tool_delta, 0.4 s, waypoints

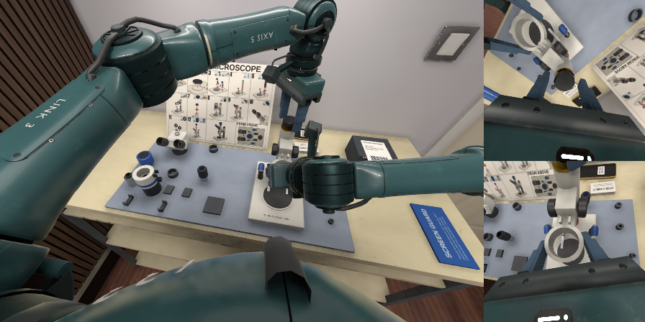R 104 348 303, -6 70 71, 100 0 8, 66. L 124 268 407, 0 100 1, -36 -1 93, 55. Base. Head 10 46. Camera 1344, 0 72 70, 100 0 0

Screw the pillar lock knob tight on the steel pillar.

L500500500500501443500 B500500500 E499500
